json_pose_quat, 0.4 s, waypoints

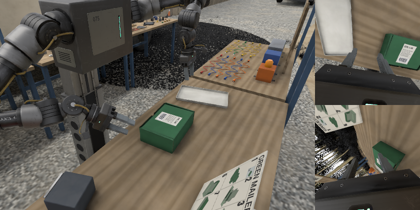R 389 -222 989, 74 48 -46, -53 0 -85, 60. L 426 275 1019, 17 0 -98, 2 -100 0, 60. Base. Camera 784 -698 1483, -41 73 -54, 86 50 2
{"right": {"position": [0.389, -0.222, 0.989], "rotation": [0.487, -0.683, 0.514, -0.177], "gripper": 0.060}, "left": {"position": [0.426, 0.275, 1.019], "rotation": [0.001, 0.996, 0.011, 0.087], "gripper": 0.060}, "base": [0.000, 0.000, 0.000]}

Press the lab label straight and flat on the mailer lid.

{"right": {"rotation": [0.486, -0.683, 0.516, -0.179]}, "left": {"position": [0.422, 0.243, 1.008], "rotation": [-0.002, 0.996, 0.015, 0.087], "gripper": 0.052}, "base": [0.000, 0.000, 0.001]}
